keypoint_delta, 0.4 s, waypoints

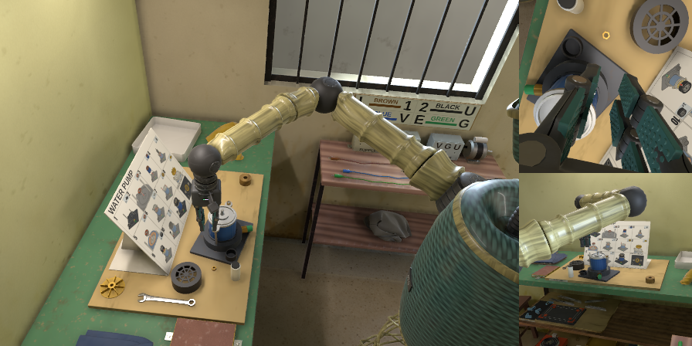R -110 873 798, 1 100 0, -100 1 -7, 23. Base. Camera 1065, 3 65 76, 100 -5 0

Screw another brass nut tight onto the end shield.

R503572451501500503504500484 B500500500
